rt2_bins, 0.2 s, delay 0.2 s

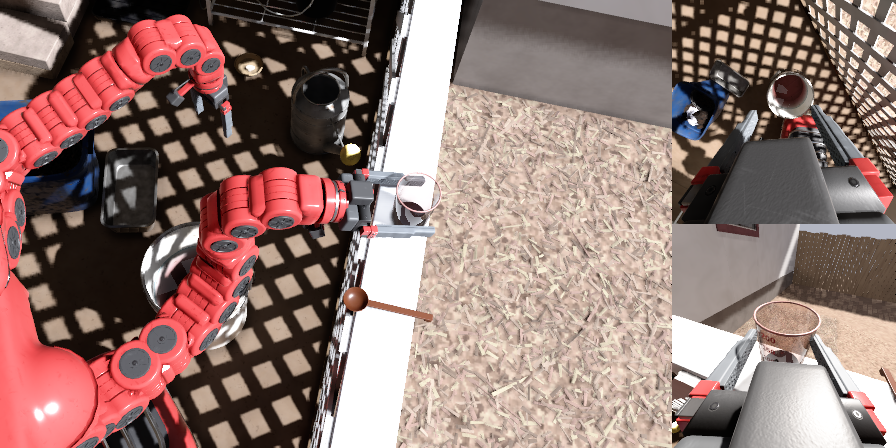R 744 -227 1261, 86 -45 -25, -46 -89 0, 79. L 638 301 918, 0 0 -100, 24 -97 1, 80. Camera 284 -531 2230, 30 32 -90, 83 -56 8

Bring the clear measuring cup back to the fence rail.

0 113 136 130 128 128 128 0 128 128 128 128 128 128 0
